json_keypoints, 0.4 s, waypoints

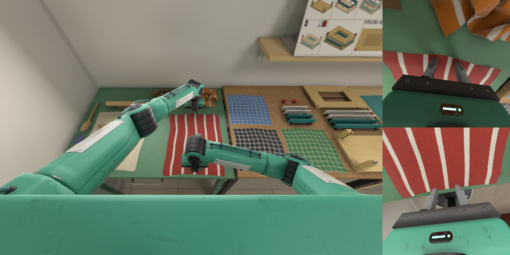R 363 -16 826, 0 0 -100, -1 -100 0, 46. L 723 -18 794, -1 0 -100, 0 -100 0, 46. Base. Head 0 55. Camera 127 -1 1506, 57 0 -82, 0 -100 0
{"right": {"points": [363.9, -15.8, 945.9, 363.7, 17.0, 825.9, 363.0, -48.8, 826.0]}, "left": {"points": [723.9, -17.6, 913.7, 723.1, -50.8, 793.7, 723.1, 15.3, 793.7]}, "base": [0.0, 0.0, 0.000], "head": [0.000, 0.961]}

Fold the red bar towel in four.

{"right": {"points": [367.9, -11.7, 927.9, 367.9, 21.3, 807.9, 367.2, -44.5, 807.9]}, "left": {"points": [724.0, -16.9, 911.2, 723.4, -50.0, 791.2, 723.2, 16.1, 791.2]}, "base": [0.1, -0.1, 0.000]}
